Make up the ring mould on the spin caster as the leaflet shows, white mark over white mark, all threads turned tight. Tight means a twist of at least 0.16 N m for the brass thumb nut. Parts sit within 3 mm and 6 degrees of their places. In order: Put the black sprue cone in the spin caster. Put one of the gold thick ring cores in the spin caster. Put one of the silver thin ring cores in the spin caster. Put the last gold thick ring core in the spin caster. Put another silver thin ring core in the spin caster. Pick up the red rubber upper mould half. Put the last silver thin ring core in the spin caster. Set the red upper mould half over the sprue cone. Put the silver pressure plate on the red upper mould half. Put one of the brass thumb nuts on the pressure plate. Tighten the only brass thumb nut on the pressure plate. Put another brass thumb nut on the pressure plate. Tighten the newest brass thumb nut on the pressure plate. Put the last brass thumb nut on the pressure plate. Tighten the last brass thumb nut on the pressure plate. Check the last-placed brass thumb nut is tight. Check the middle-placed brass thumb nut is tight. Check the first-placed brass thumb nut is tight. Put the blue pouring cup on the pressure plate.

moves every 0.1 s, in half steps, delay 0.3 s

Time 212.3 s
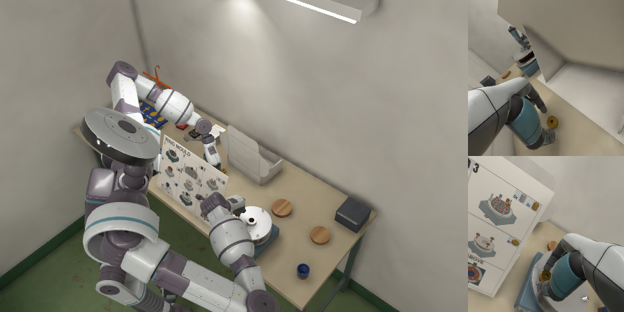C545 R490869524500600501572499570015t523533654i523583655m509555588e511818396 L463891609500600500451500587025t521474653i522411655m509446593e363772653

Rt484510500i515491500
Rt493510500i507491500
Rt503511499i499490498
Rt509512499i493488497
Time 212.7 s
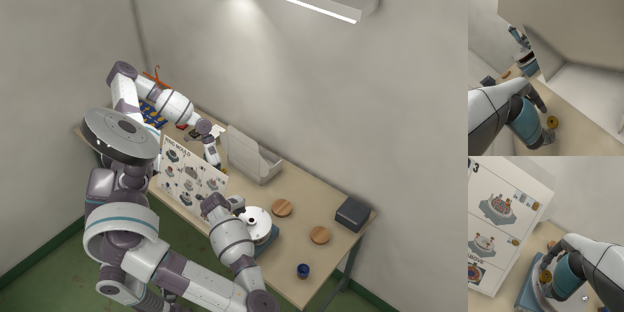C545 R490869524500600501572499570009t505537654i540578655m509555588e511818396 L463891609500600500451500587025t521474653i522411655m509446593e363772653

Rt511508500i494492498
Rt511507500
Rt511507499i495493497
Rt512507499i494494497
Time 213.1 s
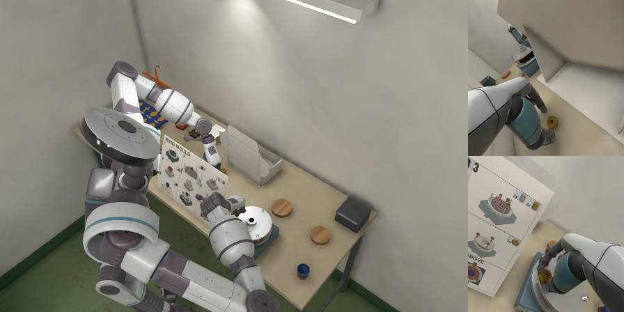C545 R490869524500600501572499570000t505543653i539571655m509555588e511818396 L463891609500600500451500587025t521474653i522411655m509446593e363772653

Rt513507498i492494497
Rt514508497i492493496
Rt514510497i492492497
Rt513512496i494490496
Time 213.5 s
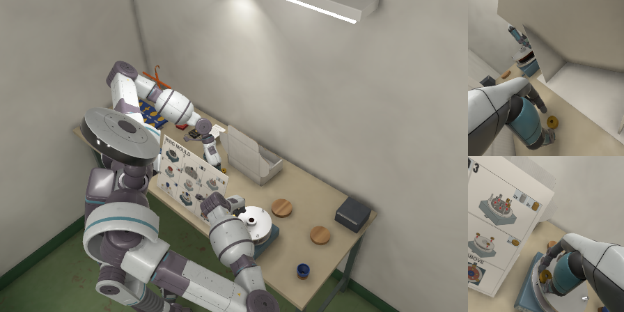C545 R490869524500600501572499570006t509539654i535575655m509555588e511818396 L463891609500600500451500587025t521474653i522411655m509446593e363772653

Rt511513496i496489497
Rt505501499i497501500
Rt502498500i499503500
Rt501496500i499505500
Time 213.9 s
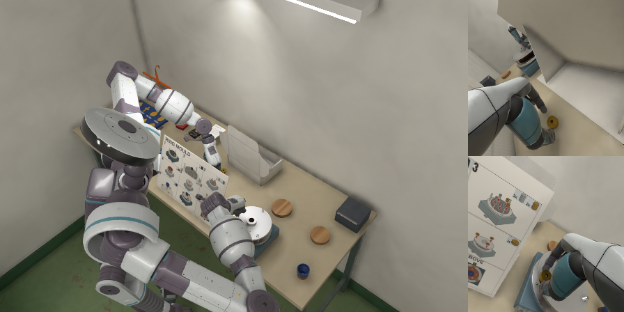C545 R491869524500600501572499570011t521535654i524579655m509555588e511818396 L463891609500600500451500587025t521474653i522411655m509446593e363772653

Rt498497500i501503500
Rt491500500i508500500
Rt484505500i515495500
Rt482509500i516491500
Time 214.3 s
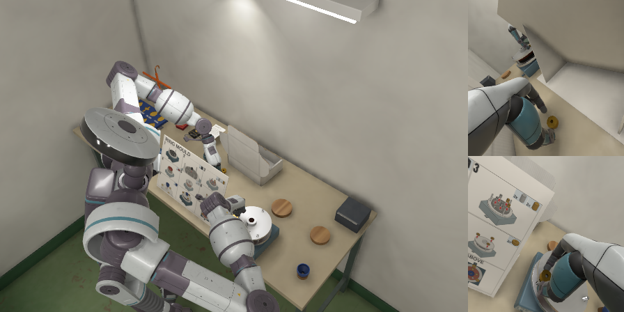C545 R490869524500600501572499570017t523532653i523583655m509555588e511818396 L463891609500600500451500587025t521474653i522411655m509446593e363772653

Rt489510499i511491499
Rt499511499i502491498
Rt507512499i495489498
Rt510512499i493489497
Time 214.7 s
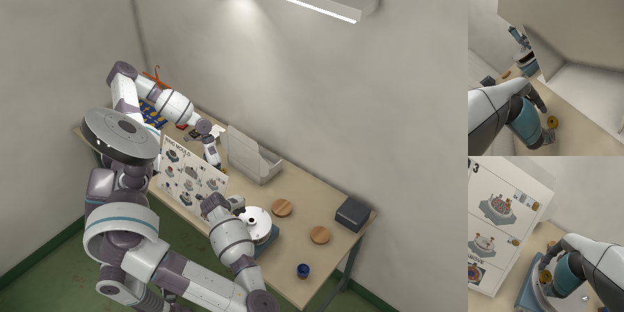C545 R490869524500600501572499570003t503541653i542574655m509555588e511818396 L463891609500600500451500587025t521474653i522411655m509446593e363772653

Rt511507500i495494498
Ri495494498
Rt512506499i495495498
Rt513507498i494494497
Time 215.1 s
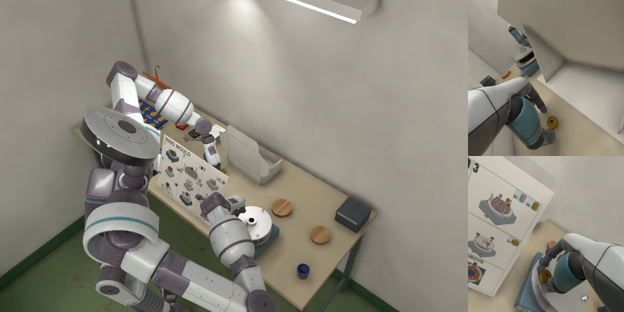C545 R490869523500600501572499570000t505543653i538570654m509555588e511818396 L463891609500600500451500587025t521474653i522411655m509446593e363772653

R500502500t514508497i493494496
Rt514509497i492493497
Rt513510497i492492497
Rt512511497
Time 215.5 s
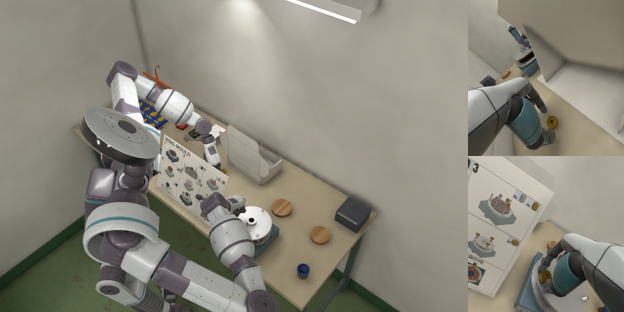C545 R491869524500600501572499570006t511539653i533575655m509555588e511818396 L463891609500600500451500587025t521474653i522411655m509446593e363772653

hold
Rt504499499i498502500
Rt503496499i499505500
Rt500496500
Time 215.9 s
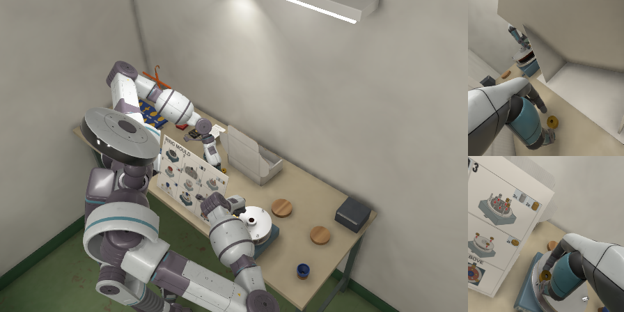C545 R491869524500600501572499570011t521536654i524579655m509555588e511818395 L463891609500600500451500587025t521474653i522411655m509446593e363772653

Rt494498500i505502500
Rt486502500i513498500
Rt482508500i517493500
Rt485510500i514491500
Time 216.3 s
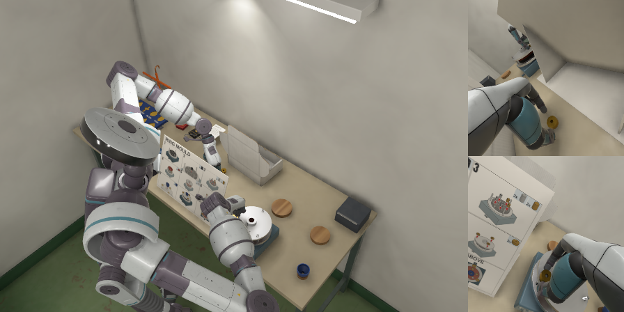C545 R490869524500600501572499570017t521532653i525583655m509555588e511818396 L463891609500600500451500587025t521474653i522411655m509446593e363772653

Rt495510500i505491499
Rt504512499i497489498
Rt510512499i493488497
Rt511507500i494492498
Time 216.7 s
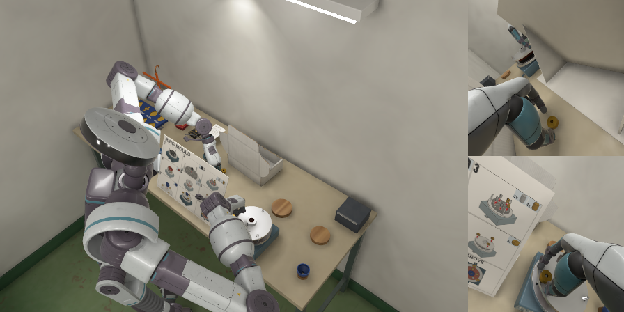C545 R490869524500600501572499570001t503542653i542573655m509555588e511818396 L463891609500600500451500587025t521474653i522411655m509446593e363772653

hold
Rt511506499i494493497
Rt512507498i493494496
Rt513507498i492494497
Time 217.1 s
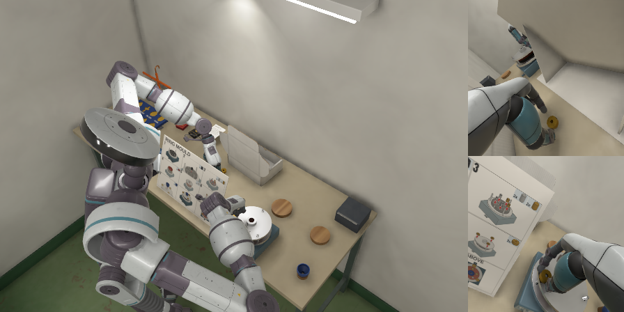C545 R490869524500600501572499570000t506543654i539571655m509555588e511818396 L463891609500600500451500587025t521474653i522411655m509446593e363772653

Rt514508497i492493496
Rt515509497i493491497
Rt513511497i494490497
Rt510513497
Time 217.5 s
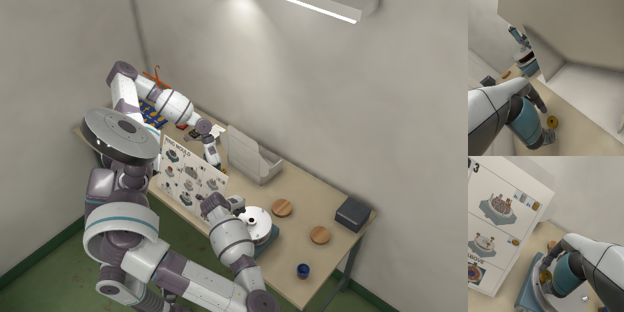C545 R490869524500600501572499570008t512537653i531577655m509555588e511818396 L463891609500600500451500587025t521474653i522411655m509446593e363772653

Rt504500500i497500500
Rt501497499i498503499
Rt500496499i499504499
Rt496497499i502503499
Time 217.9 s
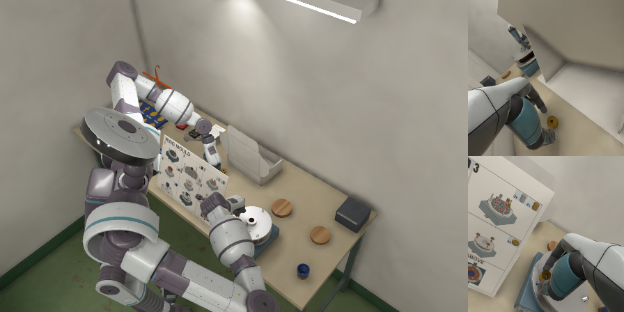C545 R490869524500600501572499570011t524536654i524580655m509555588e511818396 L463891609500600500451500587025t521474653i522411655m509446593e363772653

Rt489500500i510499500
Rt483506500i516494500
Rt483510500i516491500
Rt490510500i508491500
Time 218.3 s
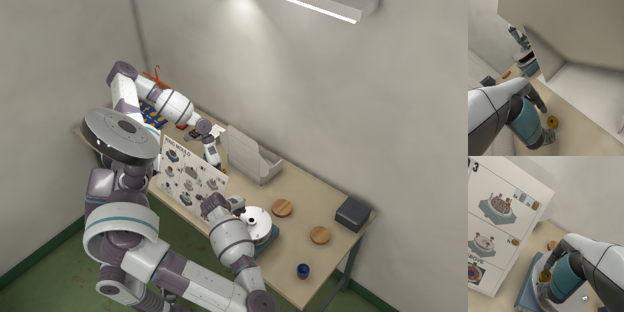C545 R490870524500600501572499570017t519532653i527583654m509555588e511818395 L463891609500600500451500587025t521474653i522411655m509446593e363772653

Rt500511500i500491499
Rt508511499i494489497
Rt510512499i493489497
Rt511507499i495493498
